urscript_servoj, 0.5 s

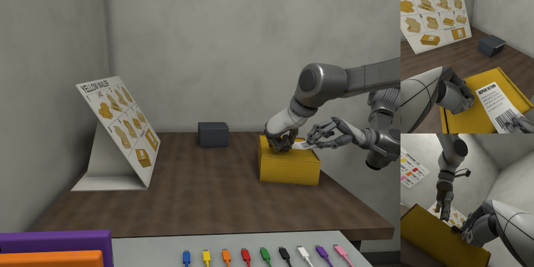R joints 14 19 -70 79 -87 -73 118, 533 -28 79, 87 -2 -49, 48 -1 87, 0, tips 18 44 134, 26 56 136, 6 57 135, -11 44 62. L joints 50 39 -73 93 55 -42 72, 629 38 86, -34 -47 -81, -94 17 29, 0, tips 17 -44 134, 26 -55 135, 7 -51 133, -11 -45 65. Torso joints 857. Base. Camera 799 795 315, 10 -96 -26, -99 -10 1
servoj([0.2417, 0.3323, -1.2262, 1.3749, -1.5138, -1.2657, 2.0621]) # right
rq_move(255) # right
set_thumb([0.018, 0.044, 0.134]) # right
set_index([0.026, 0.056, 0.136]) # right
set_middle([0.006, 0.057, 0.135]) # right
set_ring([-0.011, 0.044, 0.062]) # right
servoj([0.8674, 0.6796, -1.2718, 1.6272, 0.9642, -0.7342, 1.2532]) # left
rq_move(255) # left
set_thumb([0.017, -0.044, 0.134]) # left
set_index([0.026, -0.055, 0.135]) # left
set_middle([0.007, -0.051, 0.133]) # left
set_ring([-0.011, -0.045, 0.065]) # left
set_torso([0.857])
set_base([0.000, 0.000, 0.0000])

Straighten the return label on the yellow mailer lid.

servoj([0.2527, 0.3481, -1.1973, 1.4575, -1.4759, -1.2379, 1.9829]) # right
set_thumb([0.017, 0.061, 0.127]) # right
set_index([0.023, 0.046, 0.131]) # right
set_middle([0.006, 0.048, 0.131]) # right
set_ring([-0.011, 0.046, 0.061]) # right
servoj([0.8655, 0.6779, -1.2742, 1.6226, 0.9655, -0.7346, 1.2522]) # left
set_thumb([0.018, -0.045, 0.133]) # left
set_index([0.025, -0.053, 0.135]) # left
set_middle([0.007, -0.053, 0.135]) # left
